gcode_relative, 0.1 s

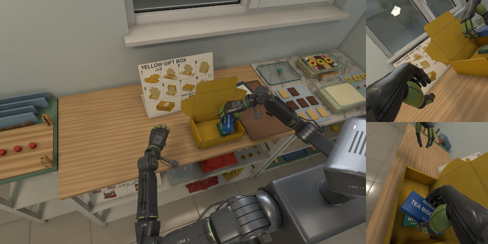R 509 -14 113, 0 -1 -100, 39 92 -1, 50, tips 15 12 124, 21 77 125, 4 76 125, -13 76 121, -28 90 109. L 501 323 117, 49 -30 -82, -70 42 -58, 25, tips 15 -27 125, 22 -67 125, 4 -67 126, -13 -67 121, -27 -70 109. Base. Camera -2 466 980, 53 -24 -82, -31 -95 7

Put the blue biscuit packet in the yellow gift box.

T1 G91 G1 X4.9 Y23.8 Z-1.2 A0.0 B0.0 C6.8 S34.8
T2 G91 G1 X0.0 Y0.0 Z0.0 A0.0 B0.0 C0.0 S25.0
